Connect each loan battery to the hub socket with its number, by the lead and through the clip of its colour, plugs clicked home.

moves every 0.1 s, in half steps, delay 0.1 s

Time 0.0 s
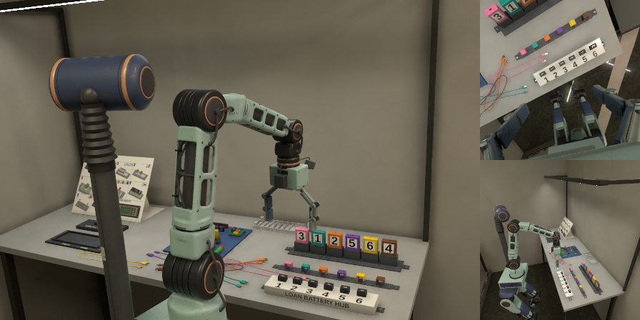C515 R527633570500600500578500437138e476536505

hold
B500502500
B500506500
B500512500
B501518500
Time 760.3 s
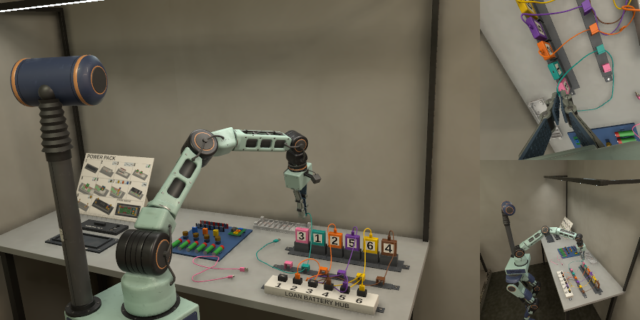C515 R548654650516597519446524419005e463580591

R538520490487496475500
R522522493490496484500
R515518495494498489500
R507512498e491514511
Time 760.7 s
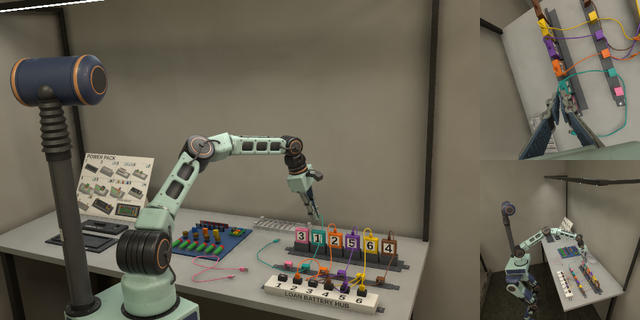C515 R555658648530595510453524415005e460583594

R501506498500500497500e493508508
hold
hold
R500500500
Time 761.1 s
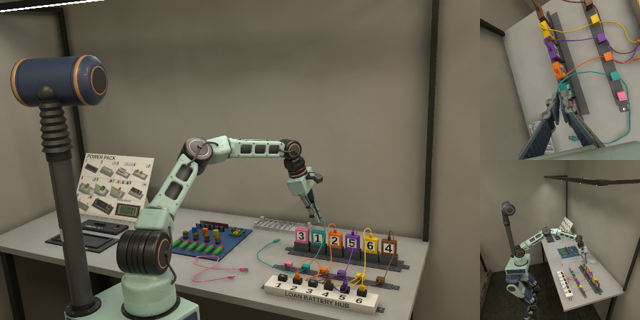C515 R556659648532594510453525415005e459584595

hold
hold
hold
hold
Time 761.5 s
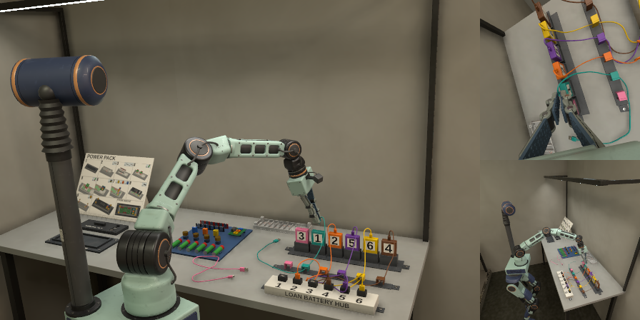C515 R556659648532594510453525415005e459584595

hold
hold
hold
hold
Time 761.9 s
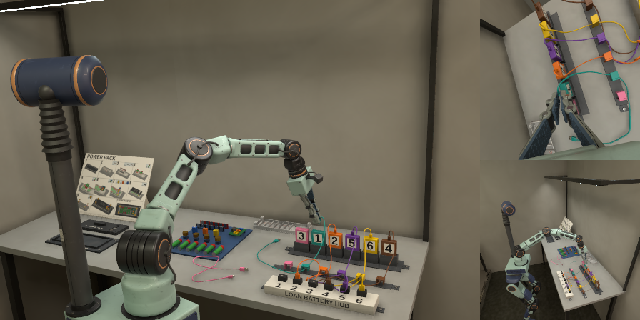C515 R556659648532594510453525415005e459584595

hold
hold
hold
hold
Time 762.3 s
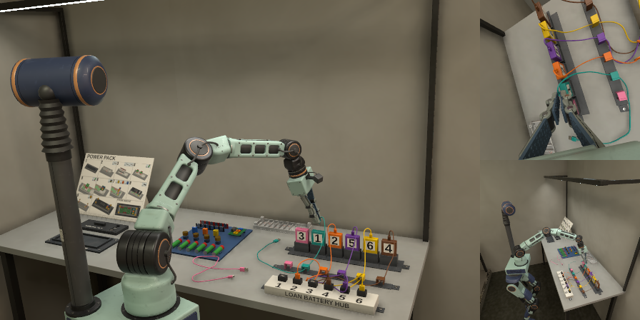C515 R556659648532594510453525415005e459584595

hold
hold
hold
hold
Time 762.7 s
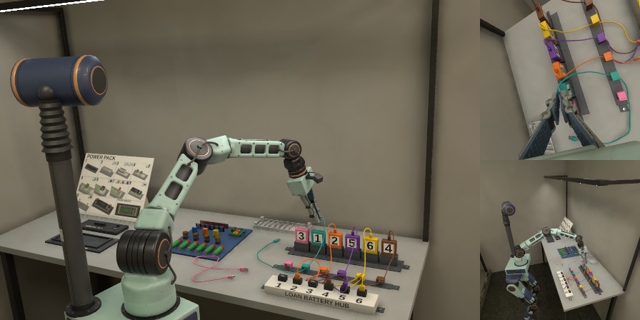C515 R556659648532594510453525415005e459584595

hold
hold
hold
hold
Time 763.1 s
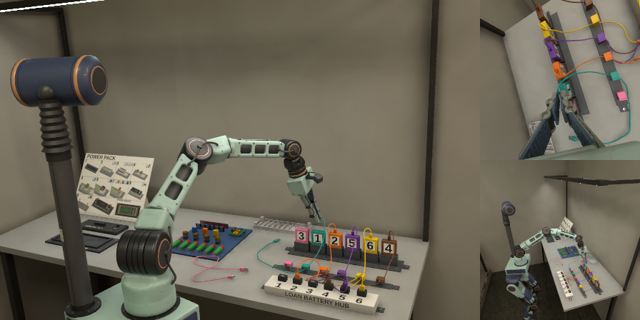C515 R556659648532594510453525415005e459584595

hold
hold
hold
hold
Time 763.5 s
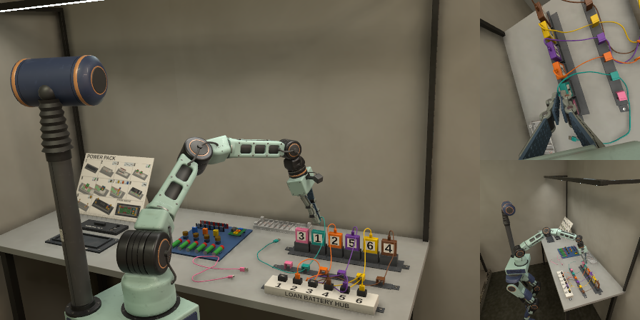C515 R556659648532594510453525415005e459584595

hold
hold
hold
hold
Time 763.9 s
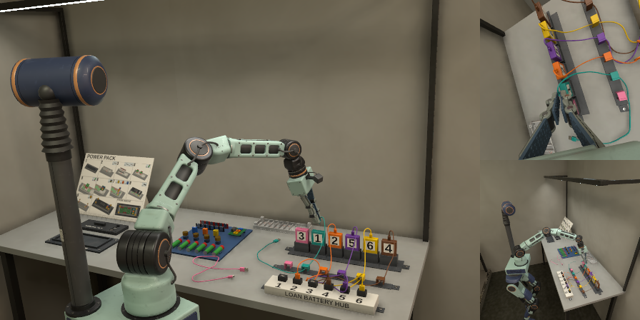C515 R556659648532594510453525415005e459584595

hold
hold
hold
hold
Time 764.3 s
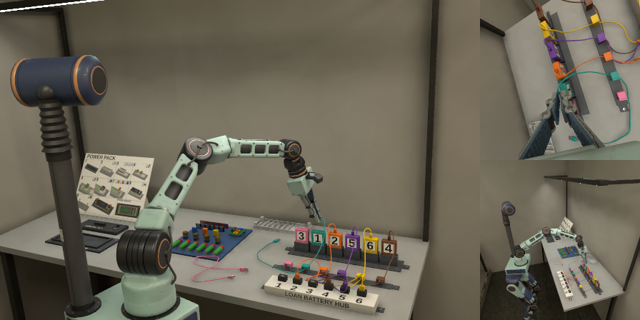C515 R556659648532594510453525415005e459584595

hold
hold
hold
hold
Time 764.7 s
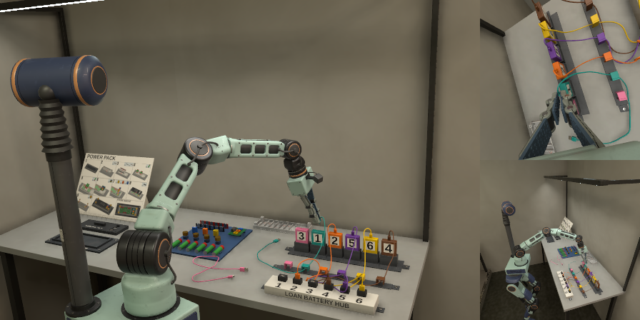C515 R556659648532594510453525415005e459584595

hold
hold
hold
hold
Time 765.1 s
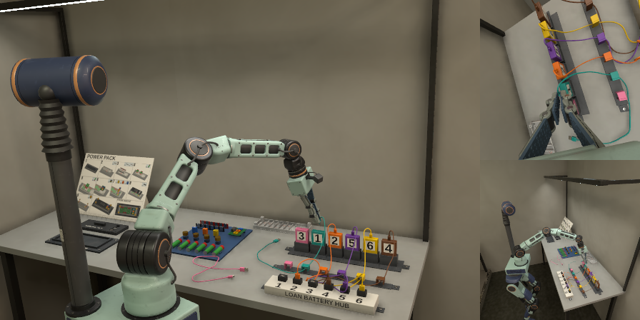C515 R556659648532594510453525415005e459584595

hold
hold
hold
hold
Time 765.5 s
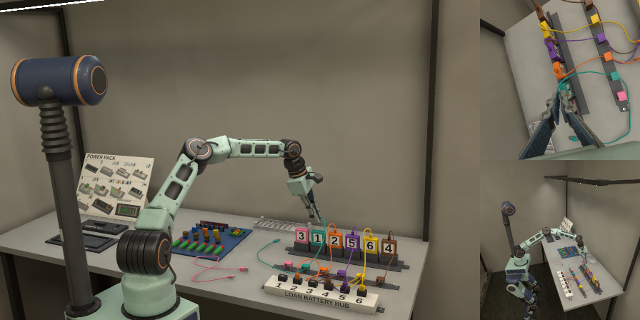C515 R556659648532594510453525415005e459584595

hold
hold
hold
hold
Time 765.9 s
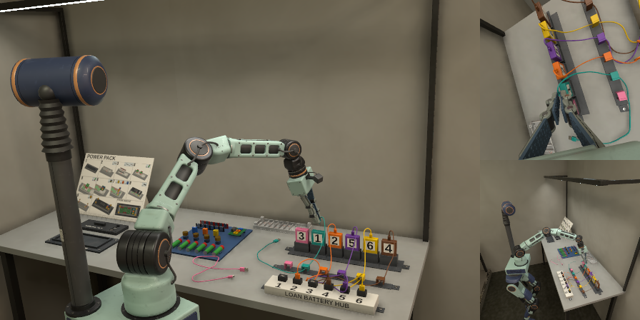C515 R556659648532594510453525415005e459584595

hold
hold
hold
hold
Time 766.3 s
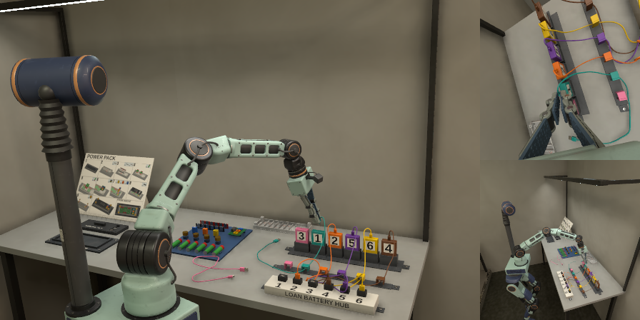C515 R556659648532594510453525415005e459584595

hold
hold
hold
hold
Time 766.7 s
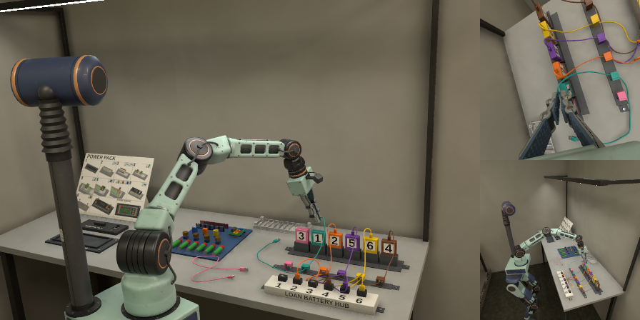C515 R556659648532594510453525415005e459584595

hold
hold
hold
hold
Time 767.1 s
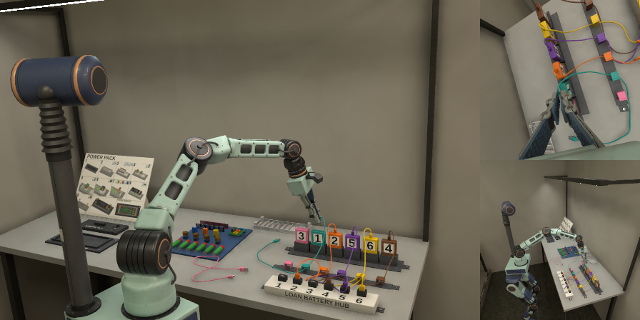C515 R556659648532594510453525415005e459584595

hold
hold
hold
hold
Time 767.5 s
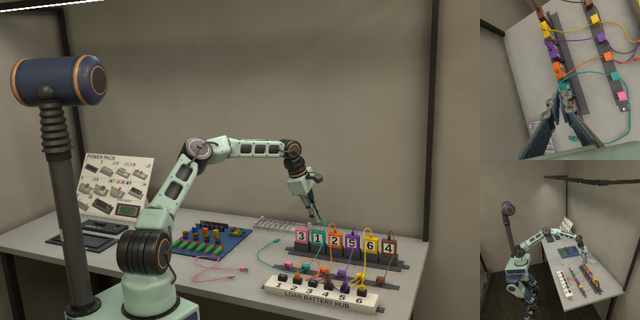C515 R556659648532594510453525415005e459584595

hold
hold
hold
hold
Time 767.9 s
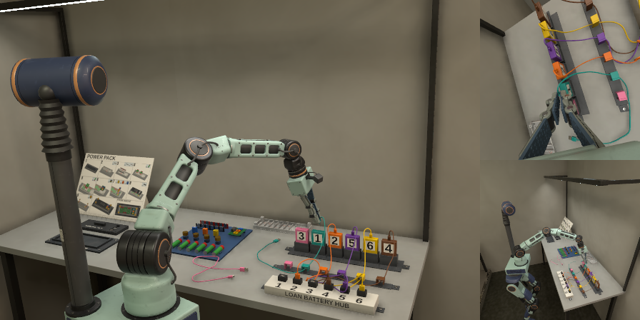C515 R556659648532594510453525415005e459584595

hold
hold
hold
hold
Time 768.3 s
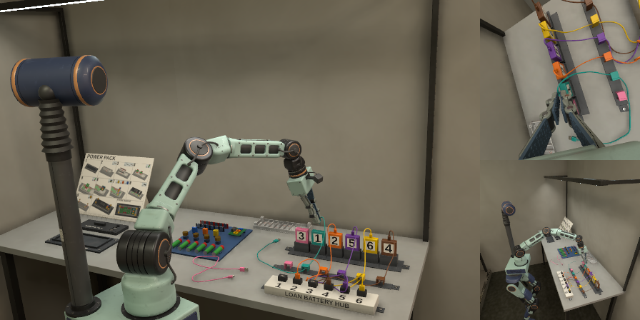C515 R556659648532594510453525415005e459584595

hold
hold
R498506499
R497514497497500500500
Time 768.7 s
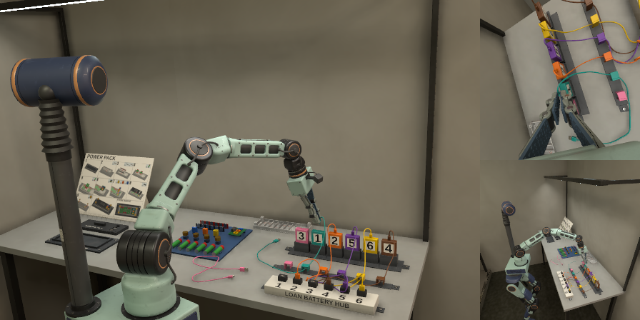C515 R556659648532594510453525415005e459584595

R496520499
R498520499
R500514497
R500510497
